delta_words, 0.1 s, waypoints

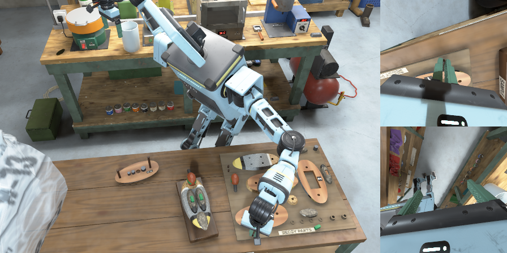R -390 777 1354, 0 100 0, -69 0 72, 110. L 235 1188 499, 1 100 0, -91 0 41, 7. Base. Camera 1221, -1 74 67, 100 1 0

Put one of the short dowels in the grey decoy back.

R right 0 tipaway 0 L up 36 cw 1 close 7 B500500500
